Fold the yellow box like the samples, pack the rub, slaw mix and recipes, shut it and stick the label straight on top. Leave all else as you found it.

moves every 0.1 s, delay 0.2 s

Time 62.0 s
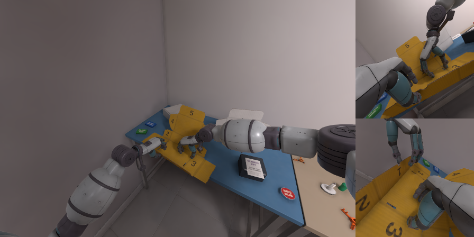C533 R510658389499600500419500558061t521518653i530600654m506597654e609559304 L469644381529587539448549430030t522467653i530417654m506417655e384647251 E515533

hold
L499501501499500500500
L500502502
hold
hold
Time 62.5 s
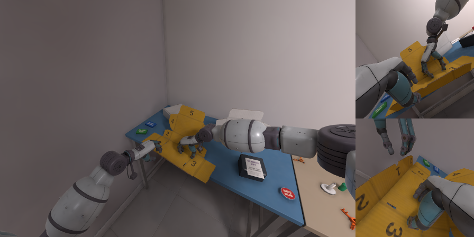C533 R510658389500600500419500558061t521518653i529600654m506598654e609559304 L464640374531586542449552431030t522467653i530417654m506417655e378645243 E515533

hold
L500502501
hold
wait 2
L488495519495505500500
L475489537491509500500
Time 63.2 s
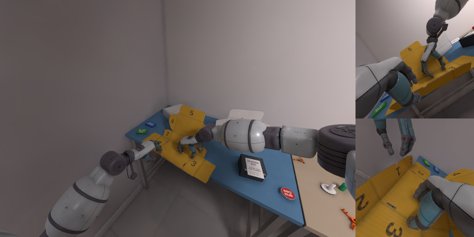C533 R510658389500600500419500558061t521517653i529600654m506598654e609559304 L464640373531586541449551431030t522467653i530417654m506417655e378645242 E515533

L465483552489511499500e459454566
L466487551488512499500e473459561
L471488551488510501500
L477490552489508504500
Rt501503500 L486497552489505509500e522485563
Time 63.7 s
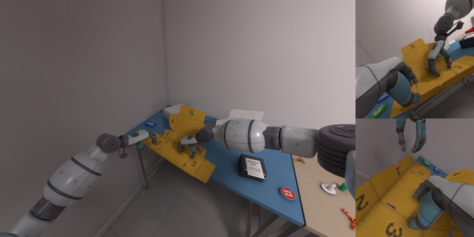C533 R511658389500600500419500558062t521517653i529599654m506598654e609559304 L454635389536590525440543433030t522467653i530417654m506417655e365630264 E515533

L494504552489502514500e533489563
L503510550489499517500
Rt501502500 L504510550491498518500
L505512548491498518500
L505512548491498518500
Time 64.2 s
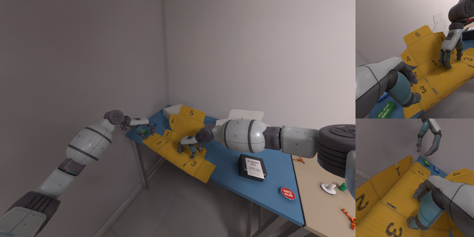C533 R510658389500600500419500558061t521517653i529600654m506598654e609559304 L447634413522597504429518432030t521467653i530417654m506417655e374620296 E515533

L506514548492498518500
L508517549493498517500
L514525546495498513500
L519533541497499509500
L518538528
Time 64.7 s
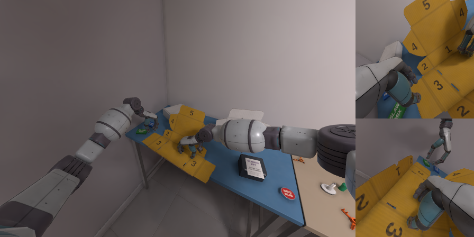C533 R510658389499600500419500558061t521517653i529600654m506598654e609559304 L448640436493599488430487429030t522467653i530417654m506417655e394606323 E515533

L512536517
L505528508
L503519503
L501510501
hold
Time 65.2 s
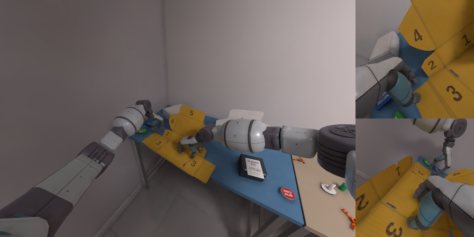C533 R510658389499600500419500558061t521517653i530600654m506598654e608559304 L453654448486598484432479430030t521467653i530417654m506417655e411602333 E515533

hold
hold
R501508499 L497503496
R501507499 L493503491
R501507499500498499500 L490503487500498500500
